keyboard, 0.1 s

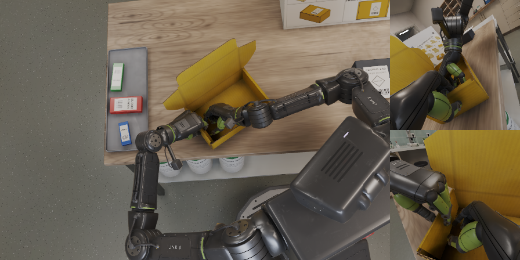R -84 1294 447, -50 80 -33, -55 1 84, 10, tips 14 29 124, 15 64 125, 7 44 75, -10 40 66, -21 39 60. L -106 1266 430, 26 95 19, -78 32 -54, 0, tips 16 -37 122, 16 -58 124, 7 -46 62, -10 -43 56, -22 -42 51. Base. Camera 2179, -9 94 32, 100 10 0

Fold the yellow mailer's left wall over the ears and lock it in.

R> a1 s1 thumb 1 0 0 L> x1
